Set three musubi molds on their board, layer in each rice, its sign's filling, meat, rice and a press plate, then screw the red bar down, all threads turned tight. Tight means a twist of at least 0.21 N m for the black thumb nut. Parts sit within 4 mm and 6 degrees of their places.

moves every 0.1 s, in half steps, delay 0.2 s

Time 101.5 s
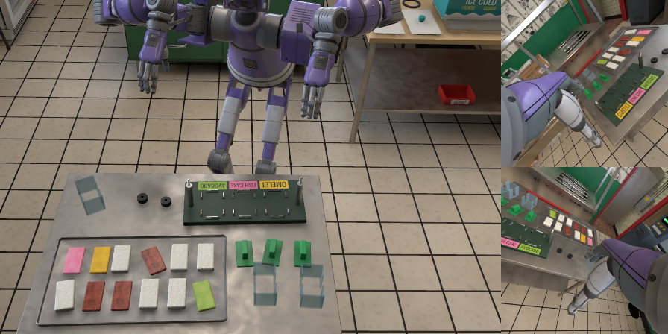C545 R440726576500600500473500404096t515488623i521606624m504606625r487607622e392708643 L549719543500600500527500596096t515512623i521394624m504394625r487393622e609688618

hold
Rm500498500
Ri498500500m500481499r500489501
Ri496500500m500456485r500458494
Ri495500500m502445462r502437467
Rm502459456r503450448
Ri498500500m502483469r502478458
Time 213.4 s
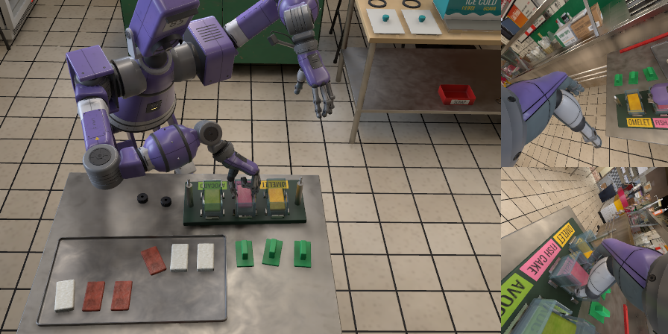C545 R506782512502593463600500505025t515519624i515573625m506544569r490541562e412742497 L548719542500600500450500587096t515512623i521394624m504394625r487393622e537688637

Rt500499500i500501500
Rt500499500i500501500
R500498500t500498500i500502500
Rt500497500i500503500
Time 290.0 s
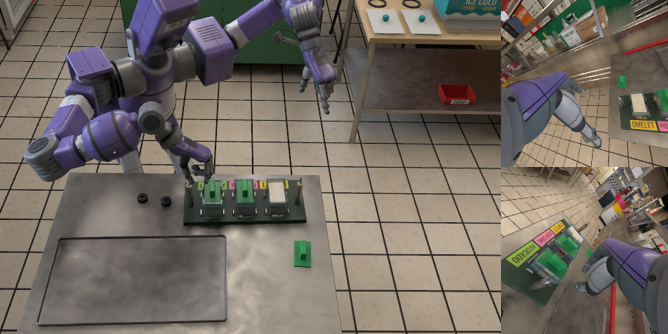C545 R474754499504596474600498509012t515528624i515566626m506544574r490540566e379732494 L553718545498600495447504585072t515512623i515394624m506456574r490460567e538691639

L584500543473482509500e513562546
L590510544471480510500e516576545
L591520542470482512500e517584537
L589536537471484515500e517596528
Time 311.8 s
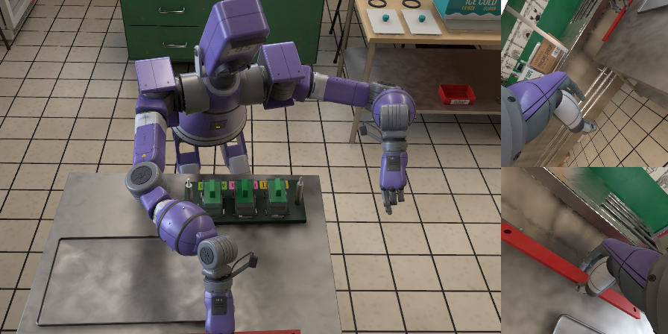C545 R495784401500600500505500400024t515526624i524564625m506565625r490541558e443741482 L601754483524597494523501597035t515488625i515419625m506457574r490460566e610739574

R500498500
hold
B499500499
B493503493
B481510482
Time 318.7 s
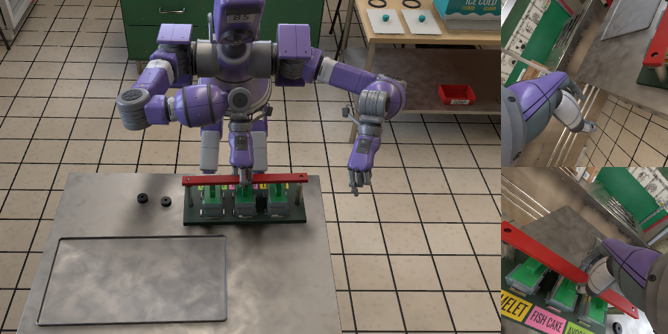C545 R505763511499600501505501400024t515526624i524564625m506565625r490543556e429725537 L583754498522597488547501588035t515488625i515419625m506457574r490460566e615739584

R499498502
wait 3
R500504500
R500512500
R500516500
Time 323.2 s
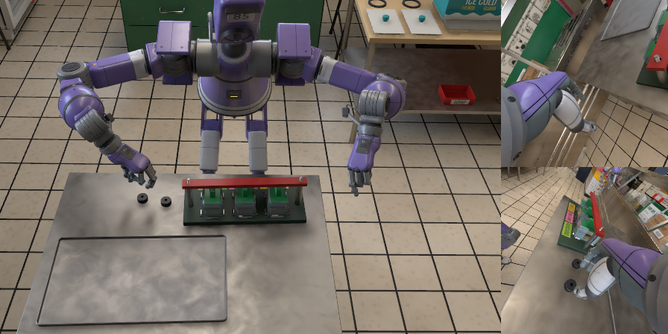C545 R428778518500600500596500473042t515518624i524575626m506575625r490540566e373737587 L583754498522597488547501588035t515488625i515419625m506457574r490460566e615738584

Re500502500
hold
hold
hold
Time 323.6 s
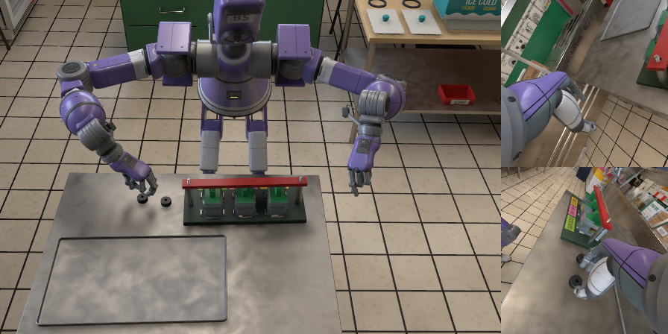C545 R428783518500600500596500473042t515518624i524575626m506575625r490540566e373737587 L583754498522597488547501588035t515488625i515419625m506457574r490460566e615739584

hold
R501510498
R501520498
R501532498
R501538498t500502500i500496500m500497500
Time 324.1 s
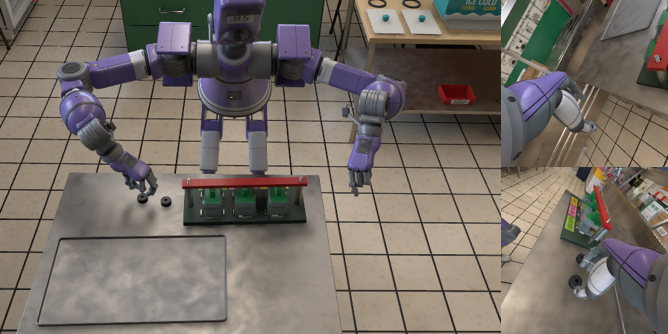C545 R428784518500600500596500472042t515518624i524575626m506575625r490540566e373738587 L583754498522597488547501588035t515488625i515419625m506457574r490460566e615739584

R503536499t500505500i500494500m500495500
R500526500i500494500m500495500
R500514500t500504500i500494500m500495500
Rt500503500i500494500m500495500
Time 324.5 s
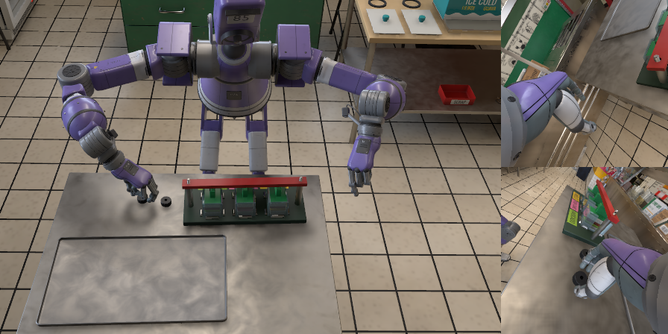C545 R429791517500600500596500472038t515520624i524572626m506573625r490540566e373739587 L583754498522597488547501588035t515488625i515419625m506457574r490460566e615739584

Rt500503500i500494500m500495500
Rt500504500i500494500m500495500
Rt500499500i500499499m500495500
Rt500502500i499497499m500499500
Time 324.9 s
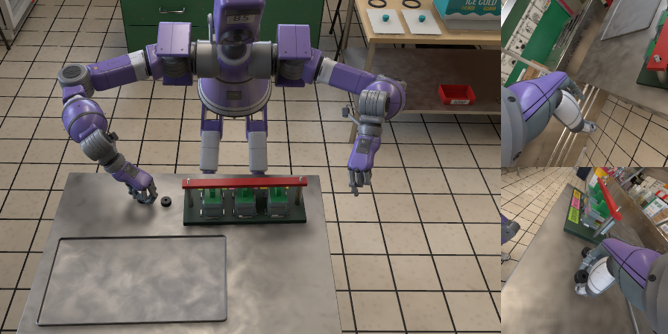C545 R429792517500600500596500472027t515524624i524565626m506566625r490540566e373740587 L583754498522597488547501588035t515488625i515419625m506457574r490460566e615739584

Rt500507499i499496499m500499499r500500499
R500498500t501512498i499494499m500497498r500500497
R500494500t501510498i500495499
R500486500t501510498i499494499m500496499r500500497
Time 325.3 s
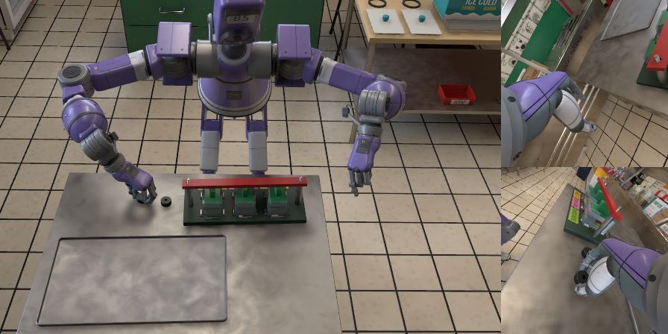C545 R429792517500600500596500472026t515523625i524563626m506564626r490540566e373740587 L583754498522597488547501588035t515488625i515419625m506457574r490460566e615739584

R503476499500498500500r500500497
R515452496500496500500i499493498
R532432493500492500500m500495498r500500497
R554422489500486500500
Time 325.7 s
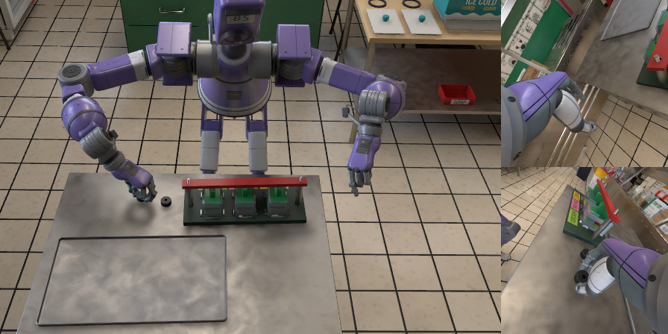C545 R429790517500600500596500473024t515525624i524563626m506564625r490540562e373739587 L583754498522597488547501588035t515488625i515419625m506457574r490460566e615739584

R571426486500482500500t502511498r500501497
R581428484500480500500
R582428482500480500500r500501498e543482425
R585428481500480500500t502512497r500501498e551476423
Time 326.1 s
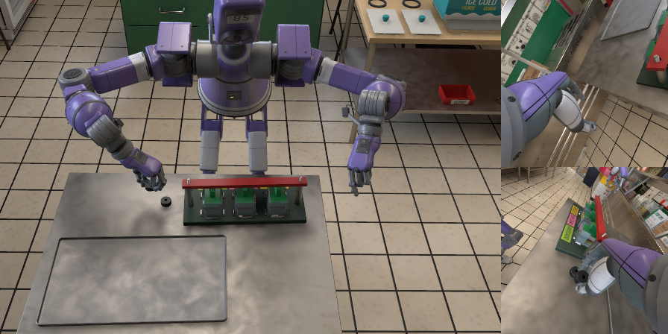C545 R439775515500600500598500482024t515524625i524562626m506564625r490541559e377738578 L583754498522597488547501588035t515488625i515419625m506457574r490460566e615739584

R584430483500480500500r500501499e557476425
R581440484501480498500r500502499e558478431
R571452486501482498500
R545486491500490500500
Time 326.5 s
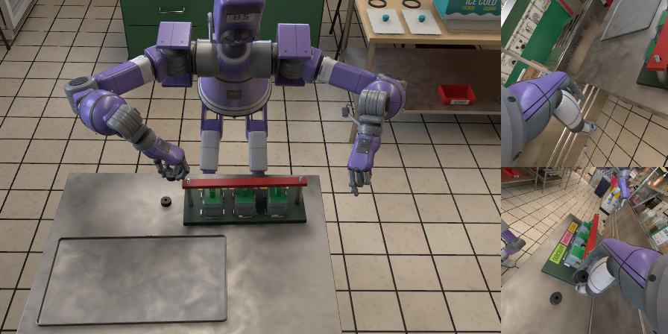C545 R456760512499600500600501496024t515525624i524563626m506564625r490542556e387734563 L583754498522597488547501588035t515488625i515419625m506457574r490460566e615739584

R521508497498496499500
R503516499
hold
R500502500
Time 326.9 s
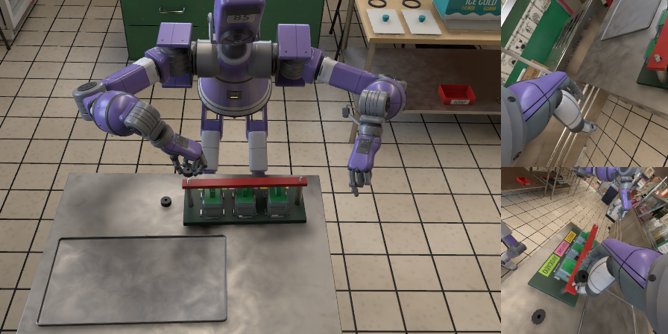C545 R466756510500600500600500505024t515525624i524563626m506564625r490544555e394732555 L584754498522597488547501588035t515488625i515419625m506457574r490460566e615739584

hold
hold
hold
hold
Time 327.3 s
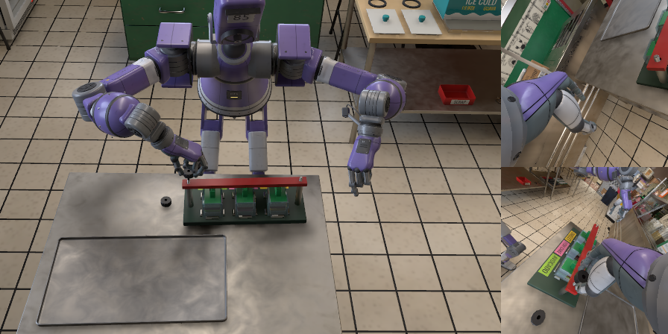C545 R466757510500600500600500504024t515525624i524563626m506564625r490544555e394733555 L583754498522597488547501588035t515488625i515419625m506457574r490460566e615739584

R496510498
R495518497
R496520498
R498518499
R500512500
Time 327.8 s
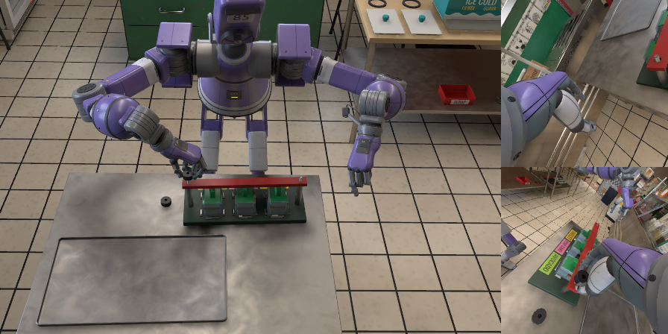C545 R466759509500600500600500504024t515525624i524563626m506564625r490544555e394734555 L583754498522597488547501588035t515488625i515419625m506457574r490460566e615739584

hold
hold
hold
R500502500
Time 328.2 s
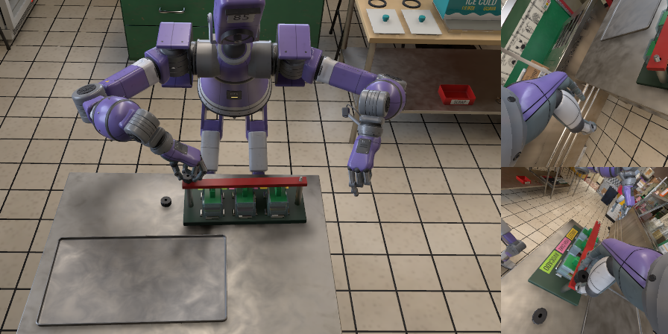C545 R466761509500600500600500504024t515525624i525563626m506564625r490544555e393735556 L583754498522597488547501588035t515488625i515419625m506457574r490460566e615739584

R500504500500506500500
R498506499499544502500
R499502497501586503500e460484541
R498502499500608500500t503512497i498492497
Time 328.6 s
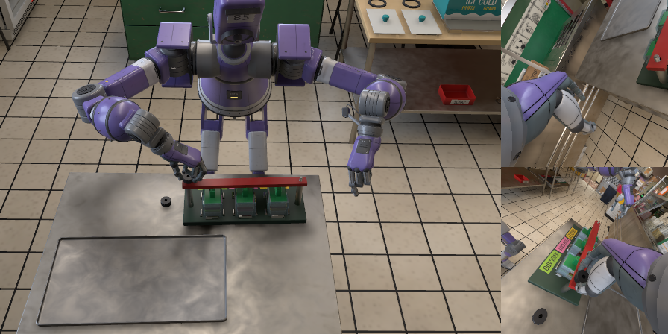C545 R466762509500600500600500500024t515525624i525563626m506564625r490544555e393735556 L583754498522597488547501588035t515488625i515419625m506457574r490460566e615739584

R496502498499612497500m499494498
R496502498498608499500
R498502499500606500500t502510498i498492498m500495498
R499500497500574500500t500504499i499497499m500498499e508482488
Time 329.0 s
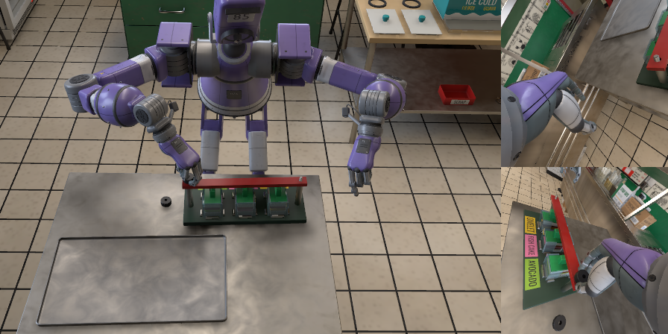C545 R466762509500600500574500433023t516525624i524563626m506564625r490544555e386732563 L583754498522597488547501588035t515488625i515419625m506457574r490460566e615739584

R498498499498528499500t499500500i501500500m501501500
R497498501500502500500t500499500i500501500m500502500
Rt500499500i500502500m500502500
R499500502t500498500i499502500m500502500
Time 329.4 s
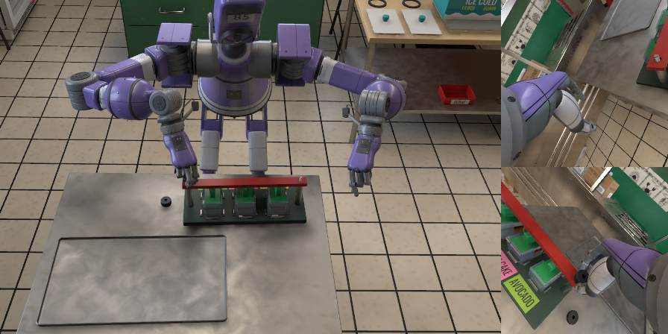C545 R465762509500600500541500409025t516524624i524564626m506564625r490544555e387728562 L584754498522597488547501588035t515488625i515419625m506457574r490460566e615739584

Rt500496500i500504500m500505500
Rt500493500i500512499m500509500r500498504
Rt500495500i499510499m500508500r500497506
Ri499506500r500498507
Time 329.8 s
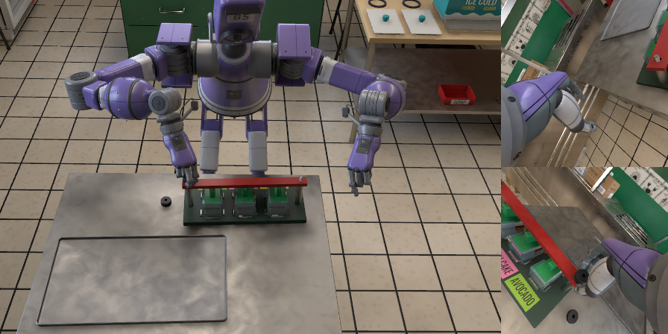C545 R465762509500600500542500409033t515521624i525569626m506569625r490544556e387728562 L583754498522597488547501588035t515488625i515419625m506457574r490460566e615739584

Ri499500500r500499506
R500490500
R500476500500498500500i500499500r500499503
R492452503500488500500
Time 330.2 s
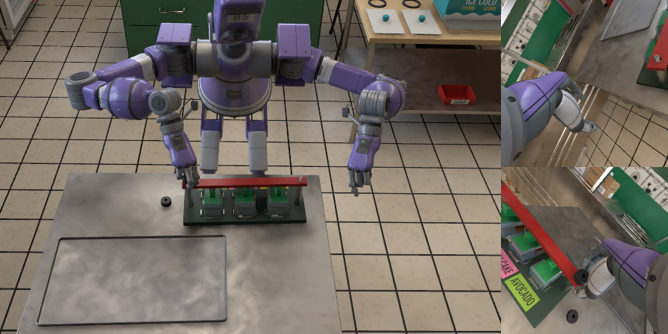C545 R465762509500600500542500409044t515517624i524577625m506576625r490541563e387728562 L583754498522597488547501588035t515488625i515419625m506457574r490460566e615739584

R482434505500476500500t500502500i500499500m500499500r500500501
R467442508500458500500t500504500m500498500
R455468514500440500500t500501500m500499500
R448490515500432500500
